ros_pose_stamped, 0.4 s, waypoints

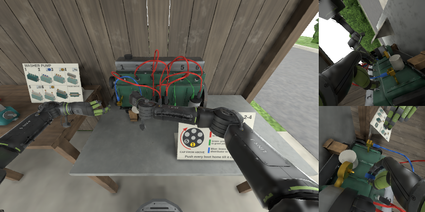R 622 111 285, 89 -24 -40, 27 96 3, 6, tips 14 35 124, 22 57 125, 6 54 125, -10 43 56, -22 41 51. L 564 318 282, 81 -56 -18, 57 82 0, 67, tips 14 -6 124, 24 -88 126, 6 -88 125, -10 -41 63, -21 -40 57. Base. Head 0 41. Camera 107 3 677, 75 0 -66, 0 -100 0
right_pose: {position: {x: 0.6217, y: 0.1111, z: 0.2847}, orientation: {x: 0.124, y: 0.827, z: -0.061, w: 0.544}}
right_gripper: {position: 0.0059}
right_thumb: {thumb_x: 0.0144, thumb_y: 0.0346, thumb_z: 0.1240}
right_index: {index_x: 0.0223, index_y: 0.0571, index_z: 0.1253}
right_middle: {middle_x: 0.0057, middle_y: 0.0538, middle_z: 0.1251}
right_ring: {ring_x: -0.0104, ring_y: 0.0427, ring_z: 0.0564}
right_little: {little_x: -0.0217, little_y: 0.0413, little_z: 0.0513}
left_pose: {position: {x: 0.5637, y: 0.3182, z: 0.2821}, orientation: {x: 0.228, y: 0.735, z: -0.192, w: 0.609}}
left_gripper: {position: 0.0671}
left_thumb: {thumb_x: 0.0145, thumb_y: -0.0061, thumb_z: 0.1241}
left_index: {index_x: 0.0239, index_y: -0.0881, index_z: 0.1257}
left_middle: {middle_x: 0.0056, middle_y: -0.0883, middle_z: 0.1254}
left_ring: {ring_x: -0.0098, ring_y: -0.0414, ring_z: 0.0629}
left_little: {little_x: -0.0214, little_y: -0.0395, little_z: 0.0574}
base: {forward: 0.0000, left: 0.0000, turn_left: 0.000}
head: {pan: 0.000, tilt: 0.720}

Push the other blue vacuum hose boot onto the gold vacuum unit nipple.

right_pose: {position: {x: 0.6217, y: 0.1071, z: 0.2647}, orientation: {x: 0.146, y: 0.832, z: -0.049, w: 0.533}}
right_gripper: {position: 0.0000}
right_thumb: {thumb_x: 0.0164, thumb_y: 0.0556, thumb_z: 0.1160}
right_index: {index_x: 0.0201, index_y: 0.0404, index_z: 0.1181}
right_middle: {middle_x: 0.0055, middle_y: 0.0472, middle_z: 0.1219}
right_ring: {ring_x: -0.0106, ring_y: 0.0429, ring_z: 0.0560}
right_little: {little_x: -0.0212, little_y: 0.0413, little_z: 0.0513}
left_pose: {position: {x: 0.5277, y: 0.3282, z: 0.2901}, orientation: {x: 0.228, y: 0.733, z: -0.194, w: 0.611}}
left_gripper: {position: 0.0680}
left_thumb: {thumb_x: 0.0146, thumb_y: -0.0054, thumb_z: 0.1241}
left_index: {index_x: 0.0236, index_y: -0.0881, index_z: 0.1258}
left_middle: {middle_x: 0.0066, middle_y: -0.0883, middle_z: 0.1254}
left_ring: {ring_x: -0.0097, ring_y: -0.0411, ring_z: 0.0655}
left_little: {little_x: -0.0213, little_y: -0.0394, little_z: 0.0589}
base: {forward: 0.0008, left: -0.0001, turn_left: 0.000}
